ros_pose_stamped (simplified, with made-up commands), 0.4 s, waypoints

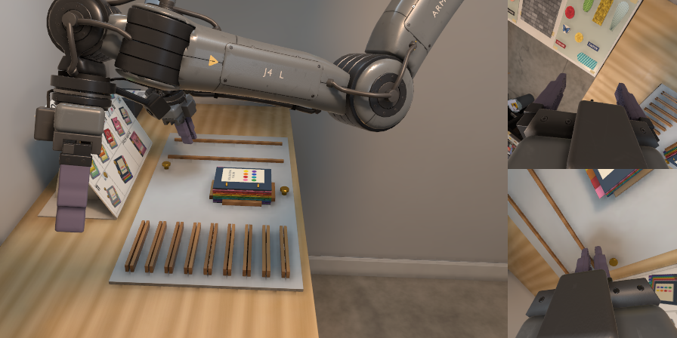R 280 -378 930, -31 -4 -95, 73 64 -26, 12. L 635 266 1177, 25 28 -93, -12 -94 -31, 94. Base. Camera 657 779 1496, -39 -78 -48, -90 43 4
right_pose: {position: {x: 0.2800, y: -0.3784, z: 0.9299}, orientation: {x: -0.418, y: -0.895, z: 0.083, w: 0.133}}
right_gripper: {position: 0.0117}
left_pose: {position: {x: 0.6352, y: 0.2661, z: 1.1772}, orientation: {x: -0.979, y: 0.077, z: -0.116, w: 0.150}}
left_gripper: {position: 0.0940}
base: {forward: 0.0000, left: 0.0000, turn_left: 0.000}

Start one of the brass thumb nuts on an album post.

right_pose: {position: {x: 0.3243, y: -0.4026, z: 0.8968}, orientation: {x: -0.093, y: -0.995, z: 0.014, w: 0.015}}
left_pose: {position: {x: 0.6347, y: 0.2659, z: 1.1769}, orientation: {x: -0.979, y: 0.077, z: -0.115, w: 0.150}}
base: {forward: 0.0000, left: -0.0001, turn_left: 0.000}
